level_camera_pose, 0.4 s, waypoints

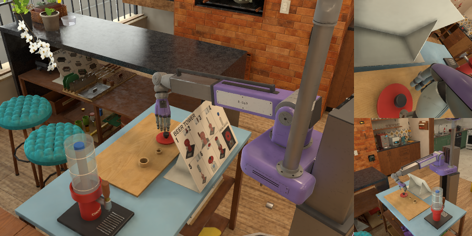R -46 990 1464, -1 100 8, 14 8 -99, 52, tips 15 14 122, 21 81 123, 4 81 123, -12 82 120, -28 83 106. Base. Camera 1096, 0 54 84, 100 -1 0
R488747616499600508514508401052t500500500i500500500m500500500r500500500l500500500 B500500500

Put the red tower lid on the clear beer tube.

R489758616499600508514508401045t500505500i500496500m500495500r500495500l501495501
